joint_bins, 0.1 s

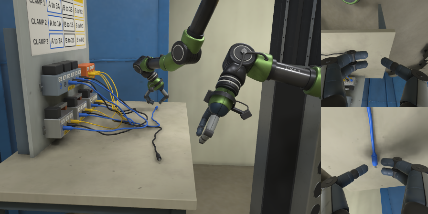R joints 84 23 60 -34 -107 -40, 53 -719 32, -14 -14 -98, 73 -69 0, 26, tips 0 -22 129, 12 21 131, -12 21 130. L joints -40 -19 122 -39 -81 -86, 389 47 133, 28 -27 -92, 68 73 0, 26, tips 0 22 130, 12 -21 130, -12 -21 130. Torso joints 770. Base. Camera 871 589 405, -53 -81 -25, -84 54 1

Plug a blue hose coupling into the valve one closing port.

128 129 124 130 130 132 52 128 128 128 128 128 128 128 128 128 128 128 128 128 128 128 52 128 128 128 128 128 128 128 128 128 128 128 128 128
